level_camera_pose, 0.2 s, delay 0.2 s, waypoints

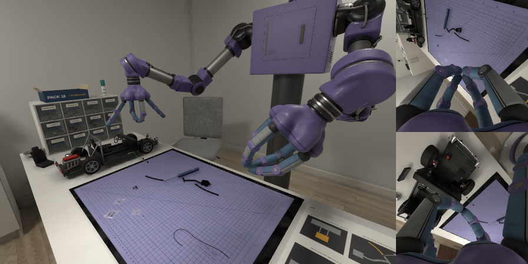R -300 223 874, 1 100 -6, 67 -5 -74, 1, tips 0 -10 163, 141 0 162, 0 11 163, -141 0 162. L 130 219 414, -62 74 25, 75 47 45, 8, tips 0 14 179, 13 0 179, 0 -14 178, -13 0 179. Camera 390, -1 31 95, 100 3 0
R425556468501600494567495426001t500500500i500500500m500500500r500500500 L532555353438574525575547545008t500500500i500500500m500500500r500500500

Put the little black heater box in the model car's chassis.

R419564471500600494567495426001t500502498i501500499m500498499 L532555354438575525576547545008t500500501
